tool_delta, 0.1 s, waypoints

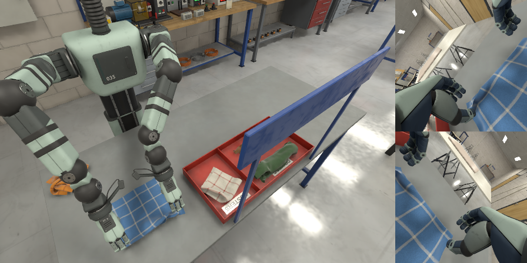R -253 705 210, 0 100 0, 60 0 -80, 34, tips 13 16 104, 18 63 105, 4 63 105, -11 63 102. L -104 705 317, -1 100 -1, -55 0 84, 34, tips 12 -16 104, 18 -63 105, 4 -63 106, -11 -63 102. Base. Camera 770, -1 72 69, 100 1 0

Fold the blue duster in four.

R501494498502500500499t500500500i500500500m500500500r500500500 L498506494500500498499t500500500i500500500m500499499r500500500 B500500500
